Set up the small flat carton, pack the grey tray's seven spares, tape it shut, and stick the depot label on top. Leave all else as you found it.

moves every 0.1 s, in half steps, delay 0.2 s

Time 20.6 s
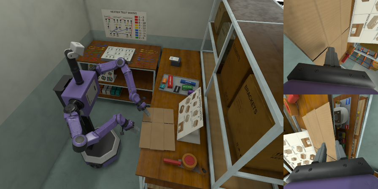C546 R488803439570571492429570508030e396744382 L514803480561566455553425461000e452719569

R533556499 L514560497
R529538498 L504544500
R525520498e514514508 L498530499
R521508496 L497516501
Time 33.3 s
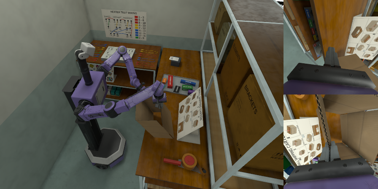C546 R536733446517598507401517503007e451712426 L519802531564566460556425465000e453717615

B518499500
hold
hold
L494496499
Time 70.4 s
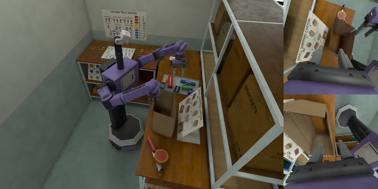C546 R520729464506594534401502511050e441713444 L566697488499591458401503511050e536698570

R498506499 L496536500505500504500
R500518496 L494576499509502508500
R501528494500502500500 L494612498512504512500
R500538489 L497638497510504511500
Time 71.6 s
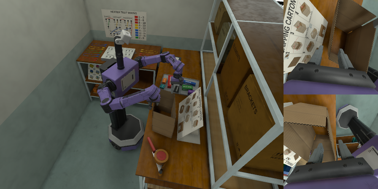C546 R520740461506594534401502513050e438719441 L566737485497592460401502512050e555716584

hold
hold
R502520501 L501522492501500498500
R503542503 L504542486499502497500
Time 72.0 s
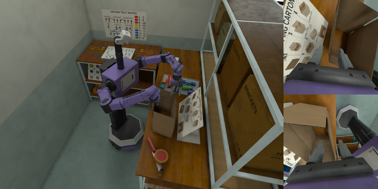C546 R520740461506594534401502513050e438719441 L566740484498591458401503512050e557718586

R504562506 L503562484
R504570506e491540485 L503568484
R501562507e495538487 L501562487
R501550507 L500550491
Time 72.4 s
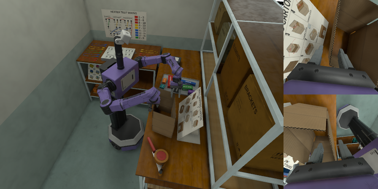C546 R520746461506594534401502513050e438721440 L566746482498591458401504513050e557720586

R500530504 L500530496
hold
R499506502
hold
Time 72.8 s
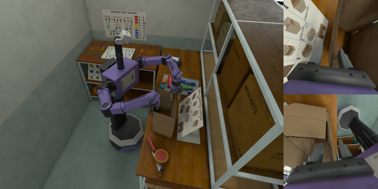C546 R520754462506594534401502513050e437726438 L566754481498591458401504513050e558723585

hold
R500500500
R500500500500502500460 L498500499500500500460
R500498500500502500460 L499500502500500500460
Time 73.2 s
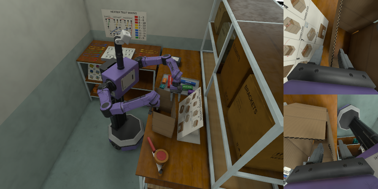C546 R520754462506594534401502513050e437727438 L566754481498591458401504513050e559724585

R500498500500500500470 L499500502500500500460
L499500502500500500483
L500500500
hold
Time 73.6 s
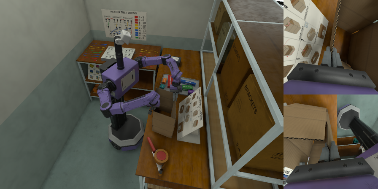C546 R520754462506594533401502513007e437727438 L566754481498591458401504513007e559724586

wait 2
R498500499499500497500
R493500495500500491500 L506500507502500510500
R488500488498500484500 L514500513503500519500
R483500484496500479500 L520500520505500528500
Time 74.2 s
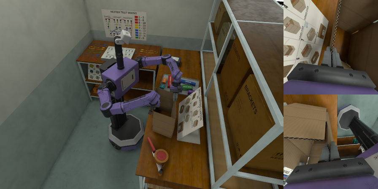C546 R520754462506594533401502513007e437727438 L566754481498591458401504513007e559724586

R480500480497500477500 L524500521504498532500
R481502479496500474500 L523502523505498533500
R482502477496500474500 L521502522505498533500
R482502477497500472500 L521504522505498533500
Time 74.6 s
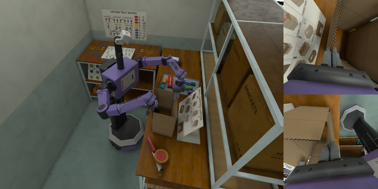C546 R518754460516593532402513513007e431729436 L569755484485590460401489513007e559725585

R482502477496498474500 L521504522505498535500
R484504478496498474500 L518506523505498535500
R486504477496498474500 L518506523505498535500
R488504477497498472500 L516506524504498532500
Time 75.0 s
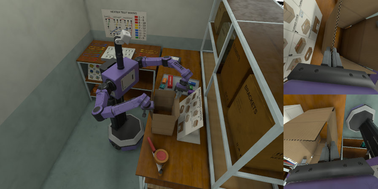C546 R515755457529591530404527512007e422733434 L572755487469587462405471512007e559727584

R488504477498498475500 L516506522504498530500
R492504483497498481500 L510504517503496523500
R495502491500498491500 L507504509502496512500
R500500500501498503500 L498500504499496497500
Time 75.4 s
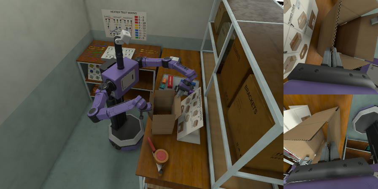C546 R513755453541587529409539511007e413736434 L574756491454581464411455511007e559730582

R507498505503498512500e529498498 L494498499498498484500e506500520
R509498508505498519500 L491496496498498475500
R511496509503500523500 L489494495497498472500
R511496509503500523500 L488496493497500472500
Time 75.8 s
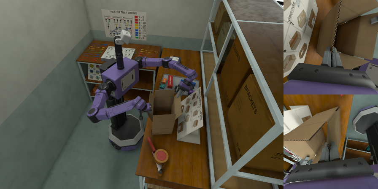C546 R513755453539587529408538511007e412737434 L574756492456582463410457510007e559730583

R512496507503500523500 L488496493497500472500
R512496507501500522500 L486496492497500472500
R511496509501500522500 L486496492497500472500
R511498509501500522500 L485496494497500472500
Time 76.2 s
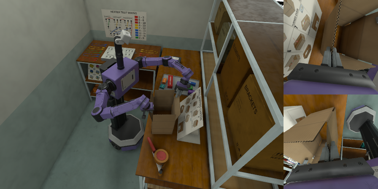C546 R515755454527591531404525511007e420734434 L572755491470587461405471511007e560729587

R512498507502500520500 L487498494499500473500
R508498506502500516500 L491498496498500480500
hold
hold
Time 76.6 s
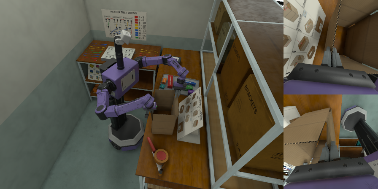C546 R517754456516593533401513511007e428731435 L570755490483590459402486511007e561727590

R500500500
hold
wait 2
R500500500500500500533 L498500499500500500540
L498500499502500501540
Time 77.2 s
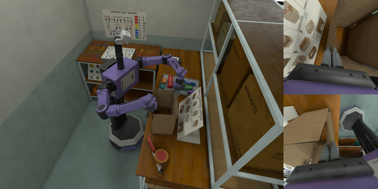C546 R517754456514593533401511511007e430729436 L570754489486590459401490511007e561726591

L498498499502500501540
L500498500500500500540
L500498500500500500540
L500500500500500500511
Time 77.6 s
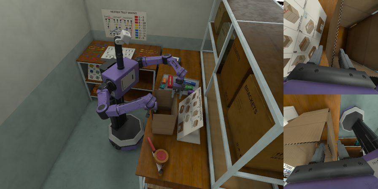C546 R517754456514593533401511511040e430729436 L570754489486590460401489511068e560726591

R500498500 L499498502
R500492500 L501488503
R499482497 L502472505
R497466497 L504444511
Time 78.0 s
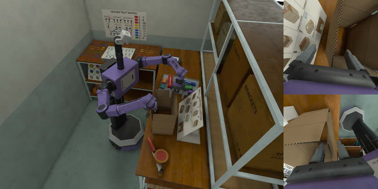C546 R517754456514593533401511511040e430729436 L570754489486590460401489511094e560726591

R496452494 L503424514499498502500
R496440494e508476508 L501426513499488508500
R497438492500502500500e509474508 L500440511498476514500e494478504
R499444493504508500500e506480507 L496456509499464522500e498486510
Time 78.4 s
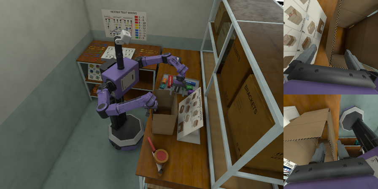C546 R517749455514593533401511511040e430727436 L570746491486590459401489510094e559723591

R502456490508516497500 L494462508499460523500
R506468485512522497500 L492464509498458525500
R509476480513526495500 L487464510498458525500
R512482472515528496500 L484464513497456527500
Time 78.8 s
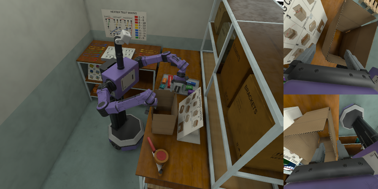C546 R517741454516593534402511516040e431724437 L570739492484588456403479493094e559719592

R515486465515528496500 L483464514497456527500
R518492458515526496500 L485468515497456527500
R521494450515526496500 L484474517498458525500
R523498447515526496500 L482480516498458525500
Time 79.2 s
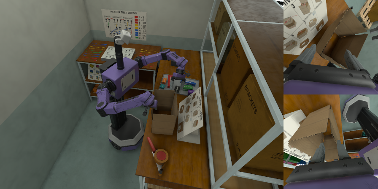C546 R519738450523589539406511531040e430723437 L567733494483585451411465471094e558717596

R525500443515526496500 L479486517498458525500
R525504443515526496500 L479494517497458527500
R527508444515526496500 L479500517497458527500
R529514447515526496500e516516498 L481508518497458527500
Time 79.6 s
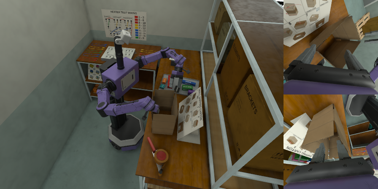C546 R522737441531585542411510544040e431724437 L565730496483582446425454453094e558715602

R533518453513526495500e514522497 L481516518497458527500
R536524461516526494500 L481522518497458527500e502512546
R539530471516526494500 L481530518497458527500e502516546
R539536480516526494500 L481532518497458527500
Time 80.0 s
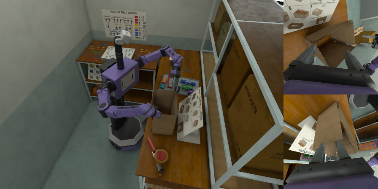C546 R527740433538581544418508557040e433726437 L562731499485579440445443439094e558714610

R541540487516524494500 L482534516498458525500
R541540492516524494500 L482530516498458525500
R538538493516524494500 L483526514496460524500
R530528491515520496500 L486518511498466521500
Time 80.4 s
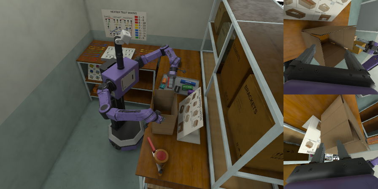C546 R533745430547576546427504568040e435730436 L559736502488576436469436430094e558717617

R521518492511516496500 L490510509497474516500
R514508493 L495504507
hold
hold
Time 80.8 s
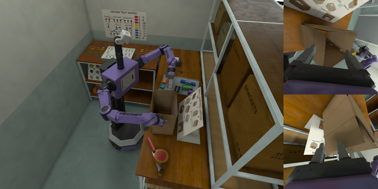C546 R538749429553571546434501575040e435733436 L557739503492574433490432427094e557717622

R500500500
hold
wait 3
R504500526502490501460 L499502478500498500500
R509500550500478500500 L499502458
